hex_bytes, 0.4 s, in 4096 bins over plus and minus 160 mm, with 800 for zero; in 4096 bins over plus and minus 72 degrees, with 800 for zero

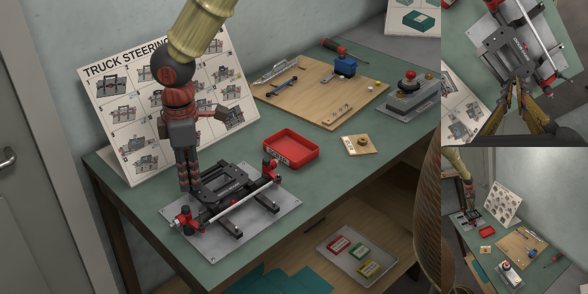R -113 661 748, 0 100 0, 11 0 -99, 8. Base. Camera 1621, -4 61 79, 100 7 0

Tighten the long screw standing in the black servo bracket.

8167C68017FB806DAFF55800800800
